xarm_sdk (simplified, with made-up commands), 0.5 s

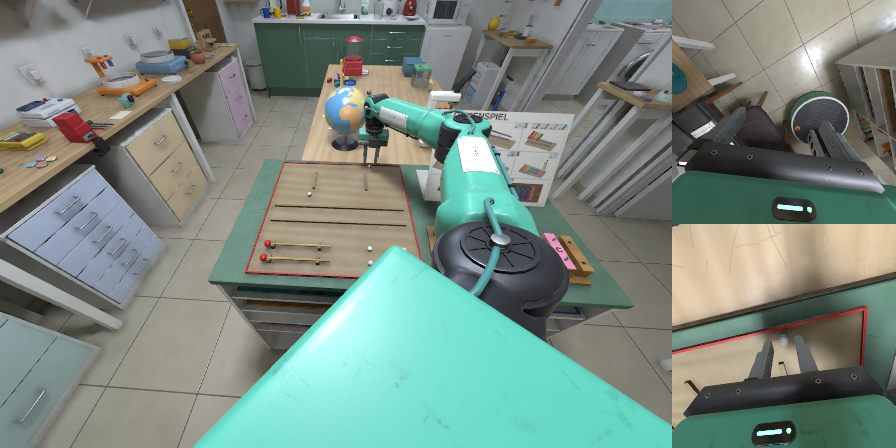R 579 -755 46, 0 0 -100, -80 -60 0, 32. L 442 445 319, 0 0 -100, 0 -100 0, 110. Base. Head -46 48. Camera 108 -58 578, 46 -48 -75, -72 -69 0
right.set_servo_cartesian([578.7, -755.4, 45.9, 180.0, 0.1, -52.9])
right.set_gripper_position(249)
left.set_servo_cartesian([442.1, 445.4, 318.6, -180.0, 0.1, 0.1])
left.set_gripper_position(850)
base.move(0.0, 0.0, 0.0)
head.move(-46.3, 48.1)

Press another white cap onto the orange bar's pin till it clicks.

right.set_servo_cartesian([577.1, -752.3, 34.6, 179.6, -0.4, -53.3])
right.set_gripper_position(248)
left.set_servo_cartesian([441.8, 445.1, 318.9, -180.0, 0.0, 0.1])
